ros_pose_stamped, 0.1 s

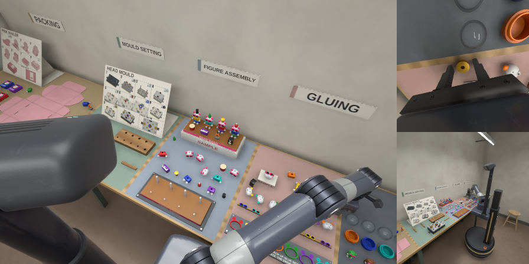R 582 -381 815, -1 0 -100, -99 -13 1, 47. Base. Camera -54 -40 1736, 60 31 -74, 46 -89 0
pose: {position: {x: 0.5822, y: -0.3814, z: 0.8149}, orientation: {x: 0.752, y: -0.659, z: -0.002, w: 0.003}}
gripper: {position: 0.0475}
base: {forward: 0.0000, left: 0.0000, turn_left: 0.000}

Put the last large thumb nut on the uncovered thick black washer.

pose: {position: {x: 0.5817, y: -0.3817, z: 0.8151}, orientation: {x: 0.752, y: -0.659, z: -0.002, w: 0.003}}
gripper: {position: 0.0075}
